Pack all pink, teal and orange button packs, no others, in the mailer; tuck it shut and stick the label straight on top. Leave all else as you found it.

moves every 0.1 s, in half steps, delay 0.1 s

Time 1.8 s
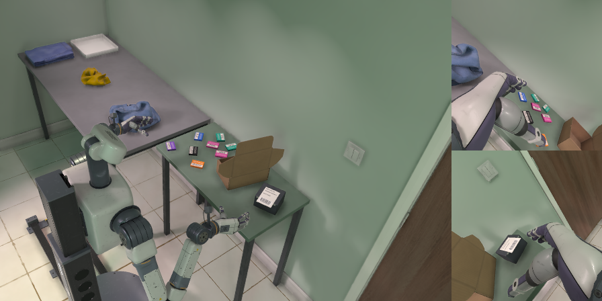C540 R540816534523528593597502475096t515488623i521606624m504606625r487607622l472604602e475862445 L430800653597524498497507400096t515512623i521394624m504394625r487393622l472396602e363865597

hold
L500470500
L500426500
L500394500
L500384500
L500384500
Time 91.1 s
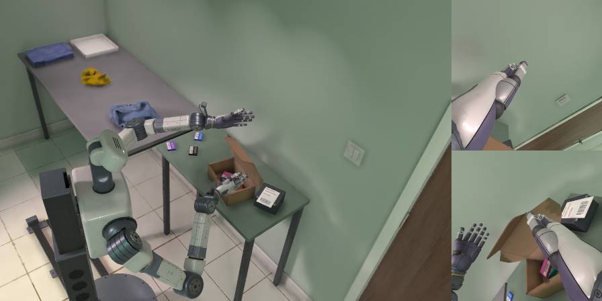C540 R530802581488494599598514512029t555604574i527643597m504653602r482645597l460623585e496851467 L546769628578496437438504422028t555396574i527357597m504350606r482355598l460377585e417800646

R560466417506508495500e518480429 L502546568492496493500
R560470437508508494500e516480450 L500550563492494493500
R565476464508510494500e514482475 L502556559492492493500
R570486501505510493500e515486513 L501558557493490495500
R576492532505510493500 L502562555494490492500
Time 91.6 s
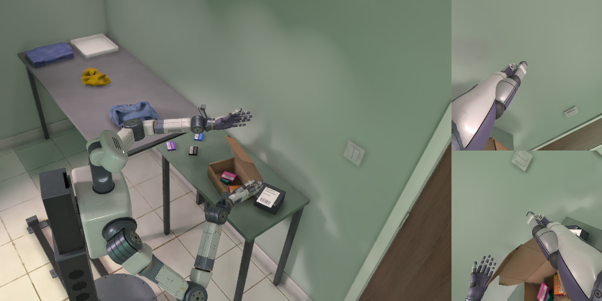C540 R546794565496488599600507505029t555604574i527643597m504653602r482645597l460623585e501846452 L547781645580487442442503419028t555396574i527357597m504350606r482355598l460377585e414802646

R579496557505510493500 L501562553494490492500
R582500571506510495500 L501562548493488495500
R581502578506510495500e513478590 L500538531
R581502578506510495500e515468589
R583502577504510494500 L500498500499500498500
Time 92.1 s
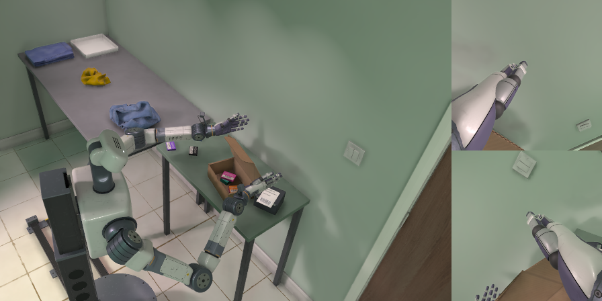C540 R567793581503483599600501498029t555604574i527643597m504653602r482645597l460623585e505842469 L547794656584481449448502414028t555396574i527357597m504350606r482355598l460377585e415812643

R576502572504510496500
R548502548
hold
R501500502500502500500
hold
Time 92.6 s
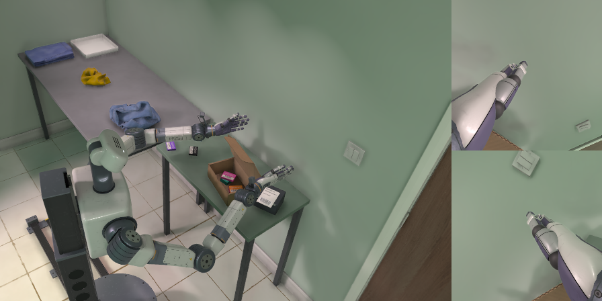C540 R580793592507481598600498493029t555604574i527643597m504653602r482645597l460623585e507835487 L547794656584480449448501414028t555396574i527357597m504350606r482355598l460377585e415813643

hold
R492504511498500501500 L505502488499500503500
R483504520497500504500 L508504471
R476504519499500503500 L503504465
R475504508502500499500 L495506476
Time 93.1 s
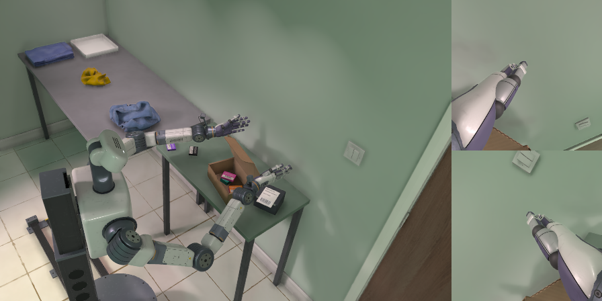C540 R578794595507482598600500493029t555604574i527643597m504653602r482645597l460623585e505836489 L548794652584481449448500414028t555396574i527357597m504350606r482355598l460377585e416816642

R475504499504500494500 L487504482502498495500
R477504494505500488500 L482502482505500488500
R477504494506500486500 L480504483506500486500
R477504494509500487500 L481504485508500485500
R474506493509500487500 L479506484506500486500
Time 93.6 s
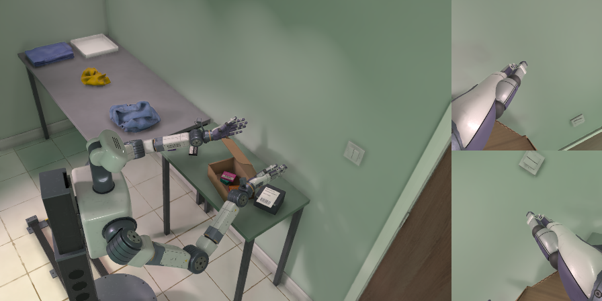C540 R571794594506478597599492492029t555604574i527643597m504653602r482645597l460623585e500841490 L544795648583477449449508414028t555396574i527357597m504350606r482355598l460377585e414827638

R473508491509500487500 L479506484506500486500
R476506492 L481508485504500489500
R481506498 L487506487500500496500
R490504503497500513500 L495506489492500511500
R495504507491500522500e516490488 L505504491487500520500
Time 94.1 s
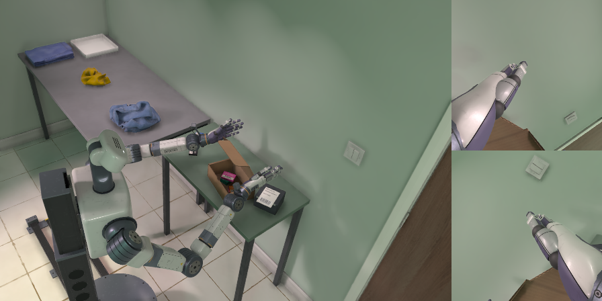C540 R566796592504474596599485492029t555604574i527643597m504653602r482645597l460623585e494847489 L539796645581474448450514415028t555396574i527357597m504350606r482355598l460377585e410832636

R495502509491500518500e516488492 L505502493490500516500
L505500493
L504500496496500500500
R496500506503500501500 L504500496
hold
Lm500501500
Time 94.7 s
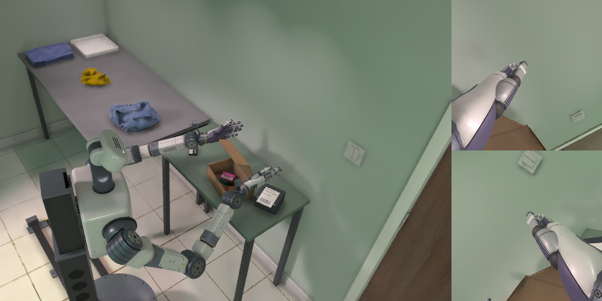C540 R566797592506480598600494493029t555604574i527643597m504653602r482645597l460623585e498846486 L539797644583480449449506414028t555396574i527357597m504350606r482355598l460377585e410834635

R487500506 L499502485m500497496
R468502507502500504500 L489504470496500500500
R453504512 L483506452496500502500
R447506519502500504500 L487506446
R451506527e464520527 L493506445
